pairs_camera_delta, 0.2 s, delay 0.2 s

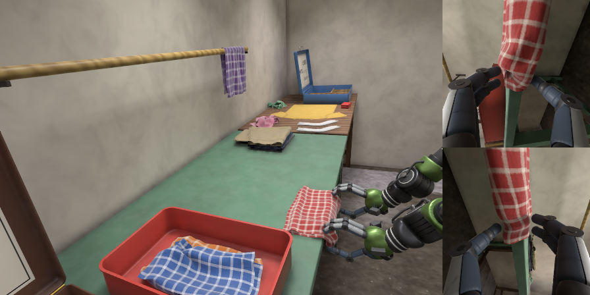R 410 187 957, -87 6 50, -22 -94 -27, 50, tips 0 -34 145, 12 33 147, -12 33 146. L 312 260 774, -87 7 49, 23 94 26, 50, tips 0 34 145, 12 -33 146, -12 -34 147. Base. Camera 521, -10 -94 -33

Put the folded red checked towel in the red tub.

R: position x=-1 y=-5 z=-2 grip=-15 thumb thumb_x=+0 thumb_y=+8 thumb_z=+0 index index_x=+0 index_y=-8 index_z=+0 middle middle_x=+0 middle_y=-8 middle_z=+0 | L: position x=-1 y=-6 z=-1 grip=-14 thumb thumb_x=+0 thumb_y=-7 thumb_z=+0 index index_x=+0 index_y=+8 index_z=+0 middle middle_x=+0 middle_y=+8 middle_z=+0
